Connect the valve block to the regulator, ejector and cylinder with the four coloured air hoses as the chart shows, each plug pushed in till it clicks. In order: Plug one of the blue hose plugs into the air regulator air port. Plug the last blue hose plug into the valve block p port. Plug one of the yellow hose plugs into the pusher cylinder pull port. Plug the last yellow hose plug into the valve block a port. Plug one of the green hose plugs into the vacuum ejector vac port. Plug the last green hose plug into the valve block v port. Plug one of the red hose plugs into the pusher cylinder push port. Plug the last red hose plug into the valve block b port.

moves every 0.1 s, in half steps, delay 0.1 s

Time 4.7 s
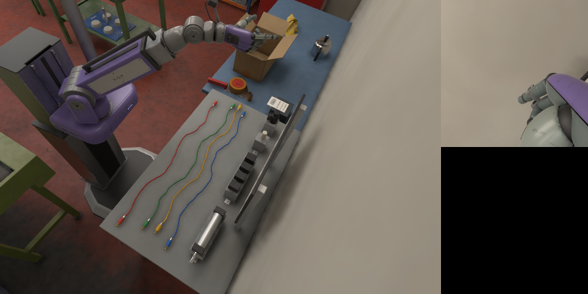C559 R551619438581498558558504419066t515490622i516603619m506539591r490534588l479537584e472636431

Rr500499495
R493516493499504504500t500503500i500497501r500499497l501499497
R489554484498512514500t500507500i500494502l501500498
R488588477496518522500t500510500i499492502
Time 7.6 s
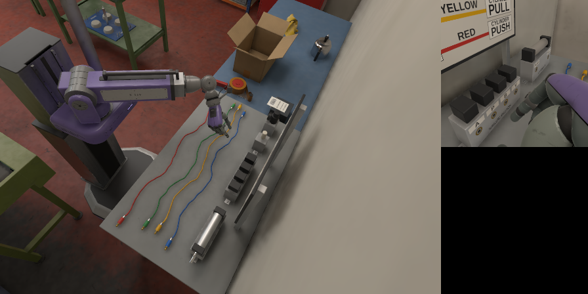C559 R534732411560579485475500403016t515523622i515572623m507536587r491531578l482532570e483694442

hold
R496498499
R496496497
hold
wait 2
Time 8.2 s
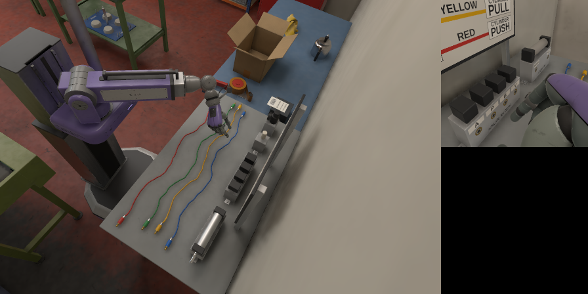C559 R534731411560579485475500403016t515523622i515572623m507536587r491531578l482532570e483694442

B499503500
B496512500
B491525500
B486536500
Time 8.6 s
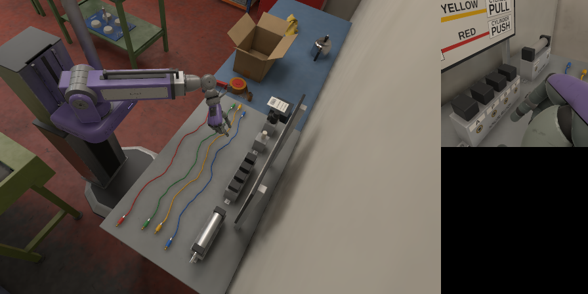C559 R534731413560579485475500403016t515523622i515572623m507536587r491531578l482532570e483694444

B483542500
B483544500
B485540500
B489530500
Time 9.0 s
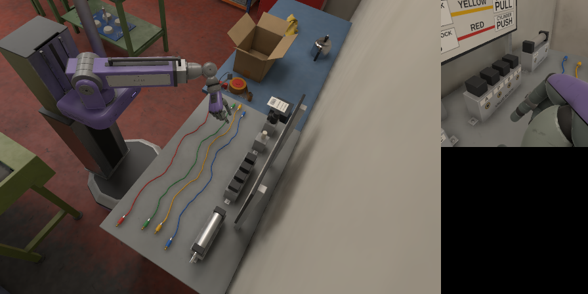C559 R535731433560579485475500403016t515523622i515572623m507536587r491531578l482532570e484694462

B493517500
hold
hold
hold
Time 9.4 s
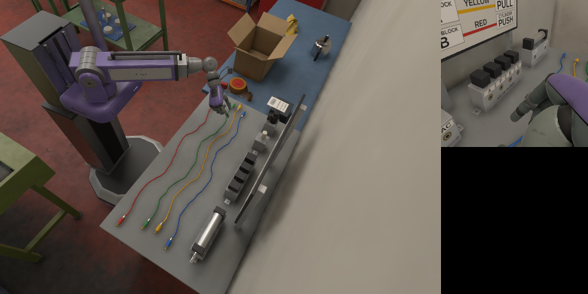C559 R535731439560579485475500403016t515523622i515572623m507536587r491531578l482532570e484694470

hold
hold
hold
R500500500500498500500
R509512508500484500500
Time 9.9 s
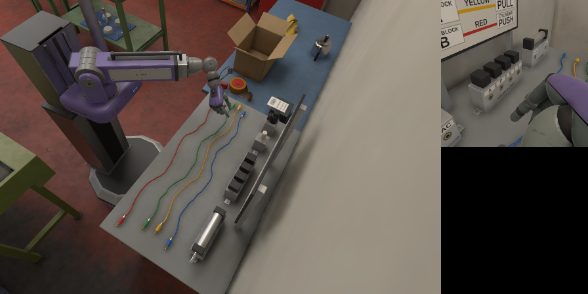C559 R535731439560579485475500403016t515523622i515572623m507536587r491531578l482532570e484694471

R519524518502468500500
R527530521502460500500
R530530524502460500500
R533530522502460500500
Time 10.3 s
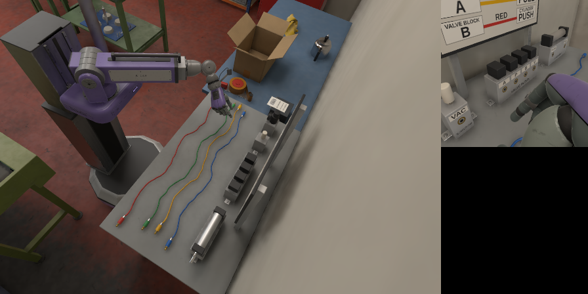C559 R539736443561579496493500400016t515523622i515572623m507536587r491531578l482532570e482697469

R533530522502458500500
R529532521500458498500
R524532523502458498500
R518532522502458500500
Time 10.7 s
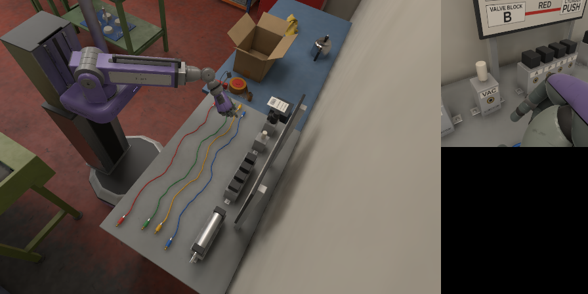C559 R546743448559579513521501402016t515523622i515572623m507536587r491531578l482532570e482702466

R515530521502458500500
R511530520502458500500
R507530519502458500500
R507530519502458500500
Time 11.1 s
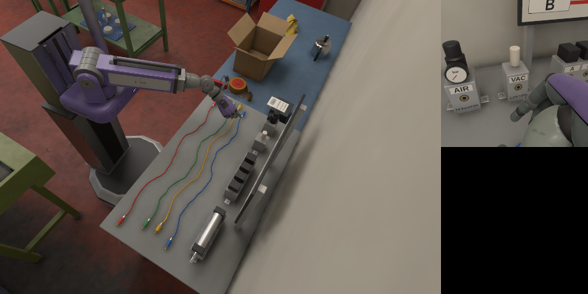C559 R549750454551579533551502414016t515523622i515572623m507536587r491531578l482532570e482709459

R509532520502458500500
R510532522502458500500
R513530521502458498500
R517530521502460498500
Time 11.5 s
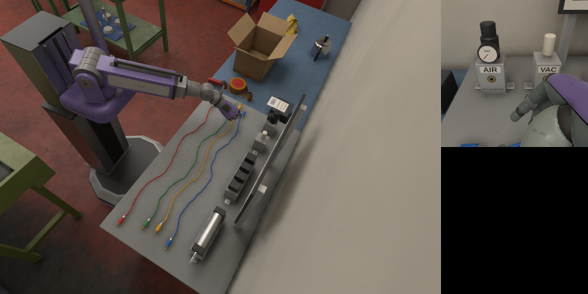C559 R551757460539579547574503432016t515523622i515572623m507536587r491531578l482532570e485714453

R521528520502460498500
R517524517502466500500
R512516512502476500500
R505506505500488500500
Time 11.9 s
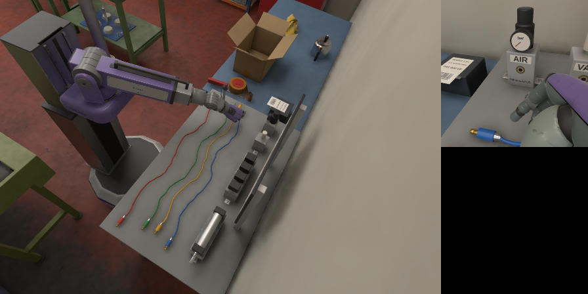C559 R554763464528579555587504451016t515523622i515572623m507536587r491531578l482532570e490718449

R500500502
hold
hold
hold
